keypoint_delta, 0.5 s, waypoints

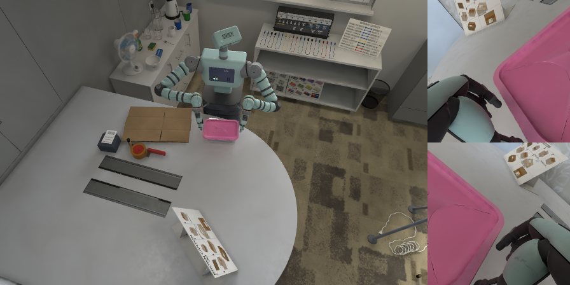R -112 1608 1268, 17 99 -2, -8 -1 -100, 32, tips 13 9 104, 13 70 105, 5 37 62. L 166 1609 1246, -17 99 1, 8 0 100, 32, tips 13 -8 105, 13 -70 105, 5 -37 62. Base. Camera 2758, -1 82 57, 100 2 0

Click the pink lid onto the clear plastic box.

R510494502500500504500500496t500500500i500500500m500500499 L491494502498500496498500504t501500501i500501500m500500499 B500499500
